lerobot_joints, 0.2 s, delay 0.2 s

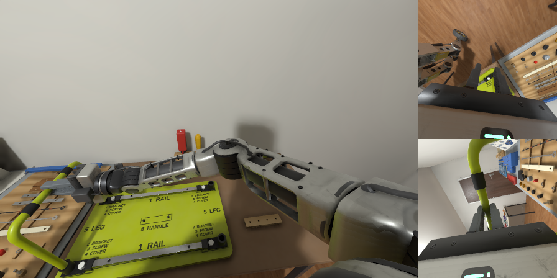R joints 72 1 -101 65 60 19 107, 514 238 247, 29 96 2, 1 2 -100, 15. L joints 69 101 -61 128 -81 94 -40, 278 399 264, 1 -1 -100, 92 38 0, 29. Torso joints 470. Base. Head -26 34. Camera 118 -39 563, 75 -36 -55, -43 -90 0
{"right_j1.pos": 72.3, "right_j2.pos": 0.7, "right_j3.pos": -100.7, "right_j4.pos": 64.7, "right_j5.pos": 60.3, "right_j6.pos": 19.2, "right_j7.pos": 107.1, "right_grip.pos": 14, "left_j1.pos": 68.9, "left_j2.pos": 101.4, "left_j3.pos": -60.7, "left_j4.pos": 127.7, "left_j5.pos": -81.1, "left_j6.pos": 93.7, "left_j7.pos": -39.7, "left_grip.pos": 26, "t1.pos": 469.9, "forward.pos": 0.0, "left.pos": 0.0, "turn_left.pos": 0.0, "pan.pos": -25.5, "tilt.pos": 33.6}

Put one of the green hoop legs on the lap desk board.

{"right_j1.pos": 72.1, "right_j2.pos": 0.1, "right_j3.pos": -100.8, "right_j4.pos": 63.4, "right_j5.pos": 59.6, "right_j6.pos": 20.4, "right_j7.pos": 107.8, "right_grip.pos": 0, "left_j1.pos": 68.9, "left_j2.pos": 101.1, "left_j3.pos": -60.6, "left_j4.pos": 127.2, "left_j5.pos": -81.0, "left_j6.pos": 94.0, "left_j7.pos": -39.8, "left_grip.pos": 26, "t1.pos": 468.8, "forward.pos": 0.0, "left.pos": 0.1, "turn_left.pos": 0.0, "pan.pos": -25.5, "tilt.pos": 33.6}
